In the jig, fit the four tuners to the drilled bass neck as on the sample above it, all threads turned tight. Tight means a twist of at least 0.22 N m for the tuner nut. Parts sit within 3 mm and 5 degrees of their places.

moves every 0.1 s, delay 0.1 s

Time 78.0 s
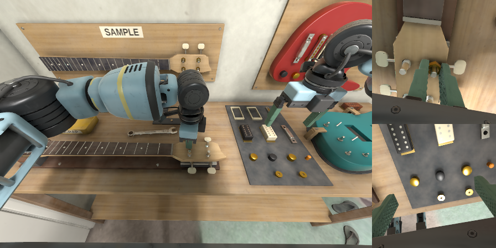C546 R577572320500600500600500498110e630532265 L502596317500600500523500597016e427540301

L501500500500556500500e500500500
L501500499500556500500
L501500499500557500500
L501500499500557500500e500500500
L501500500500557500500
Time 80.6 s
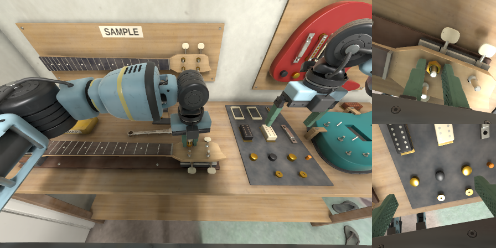C546 R577572320500600500600500498110e630532265 L502596317500600500597500524024e427541301

L500500500500444500500e501498500
L500500500500443500500
L500500500500443500500
L500500500500444500500e500498500
L500500500501444500500
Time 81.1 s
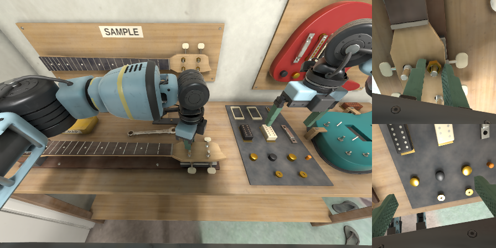C546 R577572320500600500600500498110e630532265 L502596317500600500517500599024e427540301

L500500500501443500500
L500500500500443499500e500498500
L500500500500443499500
L500499500500443500500
L500500500500443500500e501499500
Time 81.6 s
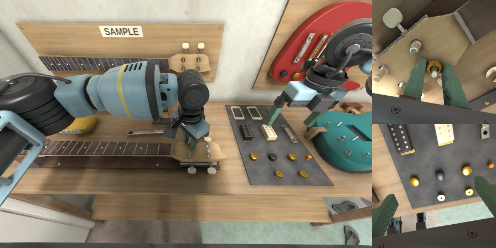C546 R577572319500600500600500498110e630532265 L503595317500600500429500570024e427539301

L500500500500444499500
L500500500500444499500e500498500
L500501500500444500500
L500500500500443500500e501498500
L500500500500443500500
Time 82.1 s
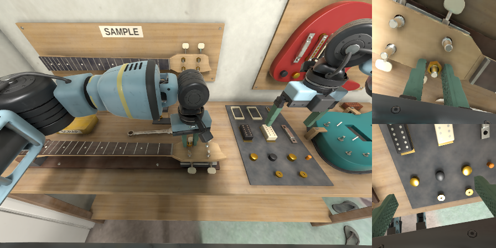C546 R577572319500600500600500498110e630532265 L503596317500600500404500472024e428538301

L500500500500443500500e500497500
L500500500500449499476
L500500500501470499500
L500499500500489500500
hold
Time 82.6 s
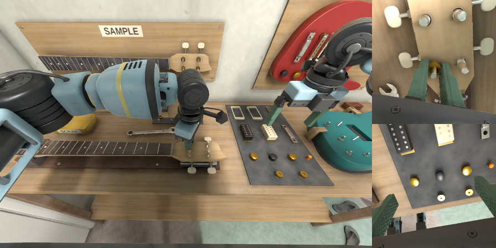C546 R577572319500600500600500498110e630532265 L503595317500600500464500407016e427537300

L500500500500506500500
L500500500500527500500e501499500
L500500500500546500500
L500500500500554500500
L500500500500557500500e500500500
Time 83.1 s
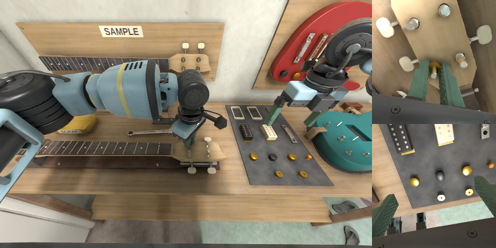C546 R577572319500600500600500498110e630532265 L502596317500600500426500433016e427539301

L500500501500557500500
L501500501500556500500
L501500501500556500500e501501500
L501500501501557500500
L501500501501557500500
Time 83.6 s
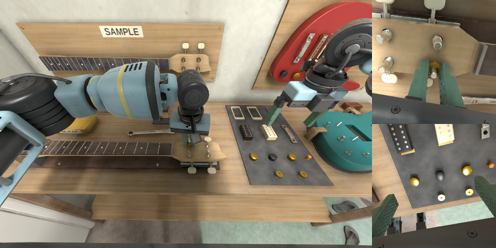C546 R577572320500600500600500498110e630532265 L502596317500600499405500532016e427539301

L501500501500557500500e500500500
L501500501500556500500
L502500500500556500500
L502500500500557500500
L502500500500557500500e500500500
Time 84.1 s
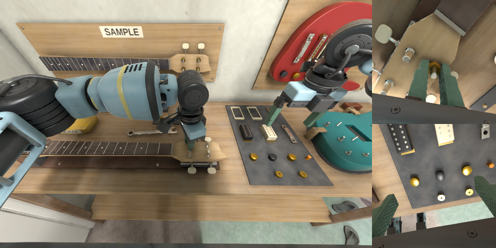C546 R577572320500600500600500498110e630532265 L502596317499600500472500596016e427540301

L502500500500557499500
L502500500500557499500
L502500499500557500500e500500500
L502500499500556500500
L502500499500557500500
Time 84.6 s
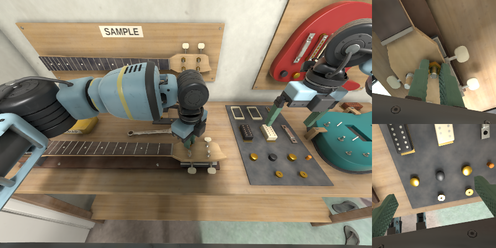C546 R577572319500600500600500498110e630532265 L502596317499600500578501563016e428540301

L501500499500557499500e500500500
L501500499500557499500
L501500499500556500500
L501500499500557500500e501500500
L501500499500557500500
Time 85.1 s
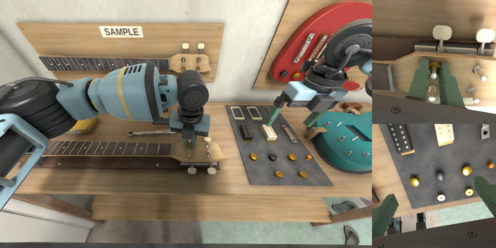C546 R577572320500600500600500498110e630532265 L502596317500600500593500462016e427541301

L500500499500554500510
L500500500500535500508
L500500500500514500500
hold
L500500500500497500500
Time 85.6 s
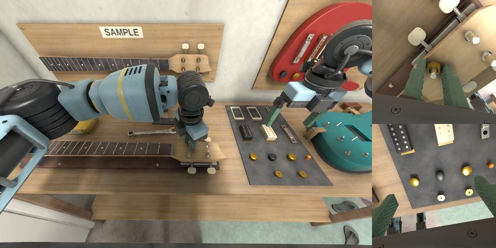C546 R577572320500600500600500498110e630532265 L503596317500600500552500414024e427542301

L500500500500478500500e500497500
L500500500500456500500
L500499501500446500500
L500500500500444500500e500498500
L500500500500443499500
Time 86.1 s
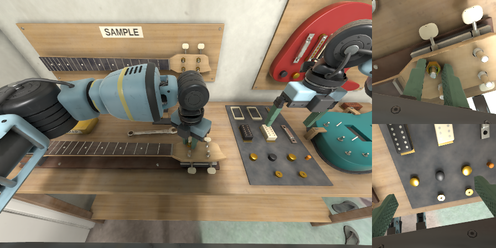C546 R577572320500600500600500498110e630532265 L503596317500600500588500453024e427542301

L500500500500444499500
L500500500500444500500e500498500
L500500500500443500500
L500500500500444500500
L500500500500443500500e501498500
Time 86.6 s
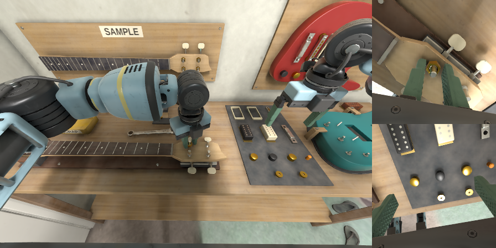C546 R577572319500600500600500498110e630532265 L503596317500600500578500563024e427541301

L500500500500443500500
L500500500500444500500
L500500500500444500500e500498500
L500500500500443500500
L500500500500444499500
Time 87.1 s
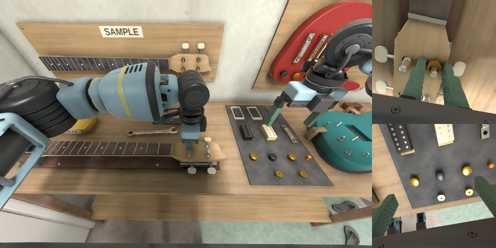C546 R577572319500600500600500498110e630532265 L503596317500600500493500600024e428540301

L500500500500444499500e500498500
L500500500500443500500
L500500500500444500500
L500500500500444500500e501499500
L499500500500443500500
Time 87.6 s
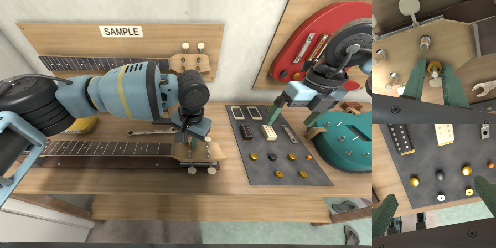C546 R577572319500600500600500498110e630532265 L503596317500600500405500532024e428539301

L500500500500444500500e501497500
L500501500500444500500
L500499500501443499500e500497500
L500500500501443499500
L500500500500444500500e501498500
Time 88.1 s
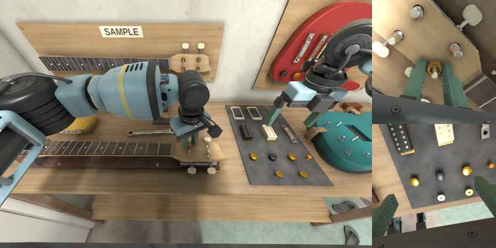C546 R577572320500600500600500498110e630532265 L503596317500600500419500441024e427539301

L500500500499460500500
L500500500500483500500
hold
L500500500
L500500500500500500476
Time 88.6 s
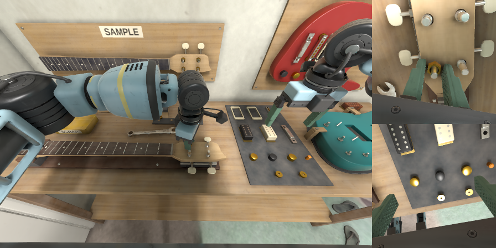C546 R577572320500600500600500498110e630532265 L502596317500600500464500407024e428538301

hold
hold
hold
L500500500500501500500
L500500500500517500500
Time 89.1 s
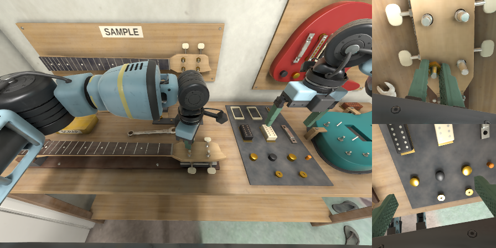C546 R577572320500600500600500498110e630532265 L502596317500600500464500407016e428538301

L500500500500540500500e500500500
L500500500500553500500
L501500500500556500500
L501500500500556500500e500500500
L501500500500557500500
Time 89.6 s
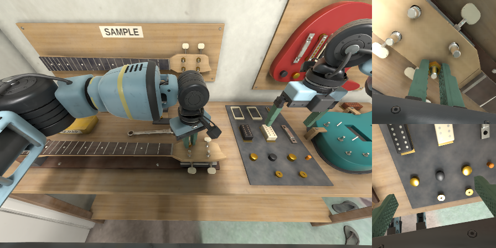C546 R577572320500600500600500498110e630532265 L502596317500600500404500472016e428539301

L501500500500557500500
L501500501499557500500e500501500
L501500501499557500500
L501500500500556500500
L501500500500556500500e500500500
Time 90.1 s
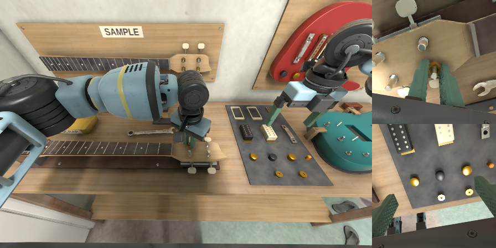C546 R577572320500600500600500498110e630532265 L502596317500600500422500563016e427540301

L501500500500557500500
L501500500500557500500
L501500500500557500500e501500500
L502500500500556500500
L502500500500556500500
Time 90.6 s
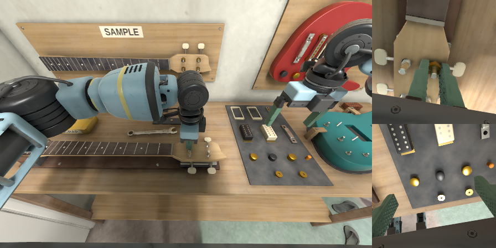C546 R577572320500600500600500498110e630532265 L502596317500600500517500599016e427540301

L501500500500557500500e500500500
L501500500500557500500
L501500500500557500500
L501500500500557500500
L501500499500557500500e500499500
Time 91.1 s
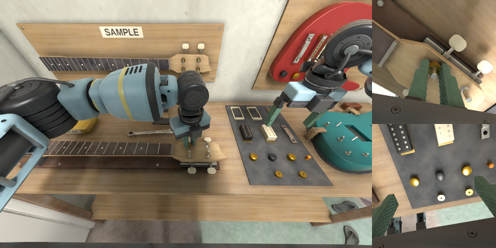C546 R577572320500600500600500498110e630532265 L502596318500600500595500533016e427541301

L501500499500556500500
L501500500500556500500
L501500500500556500500e500500500
L501500500500556500500
L501500500500544500510
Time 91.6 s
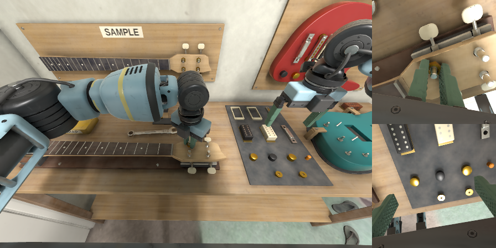C546 R577572320500600500600500498110e630532265 L502596317500600500567500426016e428541301

L500500500500521500508
hold
L500500500
L500500500500487500500
L500500500500465499500e499497500
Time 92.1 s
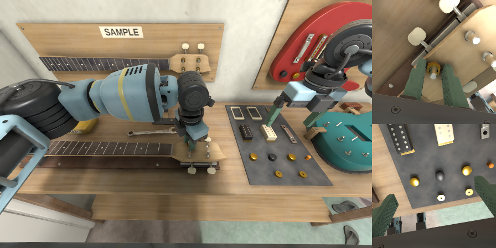C546 R577572320500600500600500498110e630532265 L503596317500600500554500416024e427542301

L500500500500449499500
L500499500500444500500
L500500500500444500500e501499500
L500500500500444500500
L500500500500444500500
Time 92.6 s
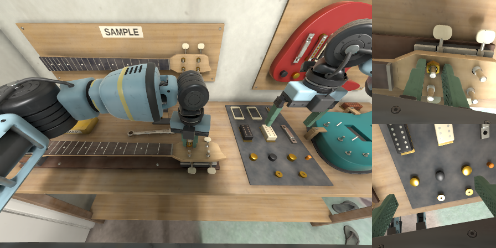C546 R577572320500600500600500498110e630532265 L503596317500600500600500506024e427541301

L500501500500443500500e500498500
L500500500500443500500
L500499500500443500500
L500500500500444500500e500498500
L500501500500444500500
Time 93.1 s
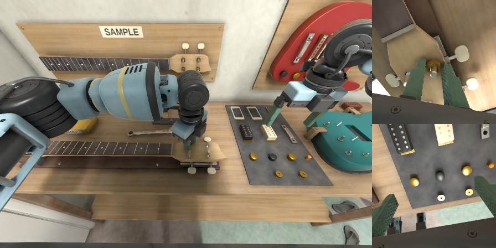C546 R577572320500600500600500498110e630532265 L503596317500600500543500590024e428540301

L500500500500443500500
L500499500500443500500e500499500
L500500500501444500500
L500500500501444500500e500498500
L500500500500443499500
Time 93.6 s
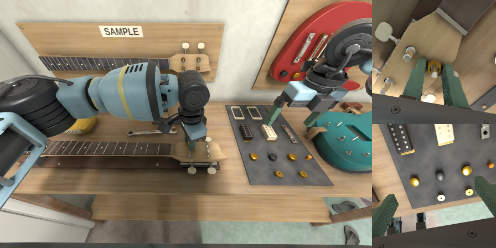C546 R577572319500600500600500498110e630532265 L503596317499600500451499587024e428540301

L500500500500443499500e500499500
L500500500500443500500
L500500500500444500500e501497500
L500500500500444499500
L500500500500443499500
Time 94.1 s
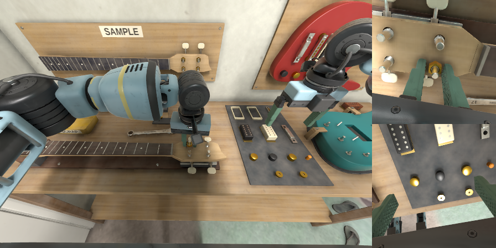C546 R577572319500600500600500498110e630532265 L503596317500600500400500499024e428539301

L500500500500443500500e501498500
L500500500500444500500
L500500500500444500500e500497500
L500501500500452500476
L500500500500474500500
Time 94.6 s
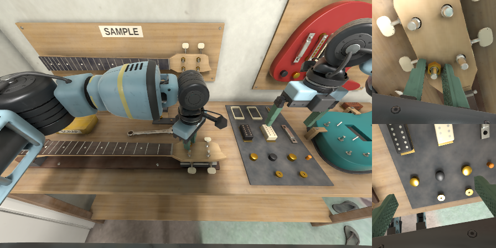C546 R577572319500600500600500498110e630532265 L503596317500600500458500409020e428538301

hold
hold
L500499500500509500500
L500499500500530500500e500500500
L500499500500548500500
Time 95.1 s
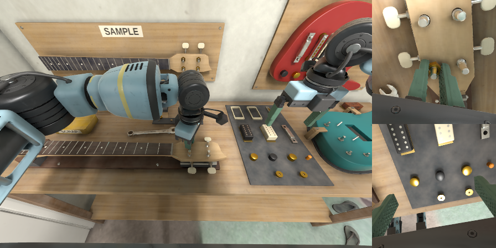C546 R577572319500600500600500498110e630532265 L503596317500600500446499416016e428538300

L500500500500554500500e500501500
L500500500500555500500
L500500500500556500500e501499500
L500500500500556500500
L500500500500555500500
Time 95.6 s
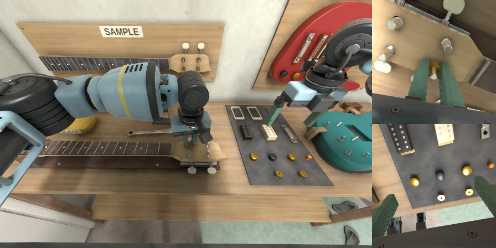C546 R577572320500600500600500498110e630532265 L502596317500600500400500503016e427539301

L501500500500555500500
L501500500500555500500e501499500
L501500500500556500500
L501500500500555500500
L501500500500555501500
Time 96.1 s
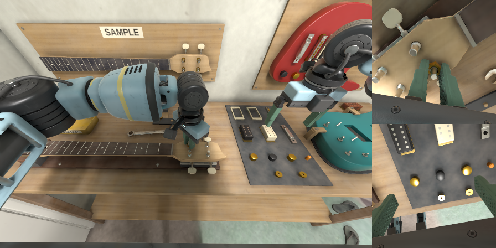C546 R577572320500600500600500498110e630532265 L502597317500600500452500588016e427541301

L501500500500555500500e500499500
L501500500500556500500
L501500500500556500500
L501500500500556500500
L501500500500556500500e500499500
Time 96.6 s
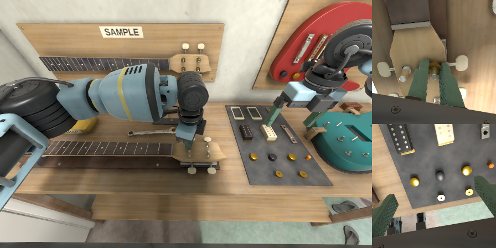C546 R577572320500600500600500498110e630532265 L502597317500600500552500585016e427542301

L501500499500553500500
L501500499500547500500
L501500499500540500500
L501500499500533500500
L501500499500527500500e500497500
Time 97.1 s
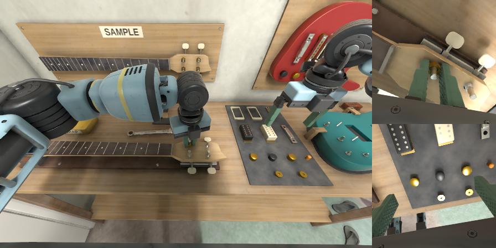C546 R577572320500600500600500498110e630532265 L502597317500600500597500526016e427542301

L501500499500521500500
L501500499500517500500
L501500500500513500500
L500500500500509500500
hold
